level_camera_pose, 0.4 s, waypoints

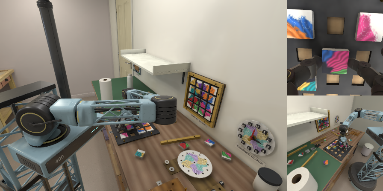R -105 716 979, -1 100 -1, -92 -1 -40, 49, tips 0 -38 176, 30 98 175, 0 35 178, -30 98 175. Base. Camera 1734, 0 42 91, 100 -1 0
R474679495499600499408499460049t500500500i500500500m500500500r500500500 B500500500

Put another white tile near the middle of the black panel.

R474681495499600499408499460035t500506499m500492499
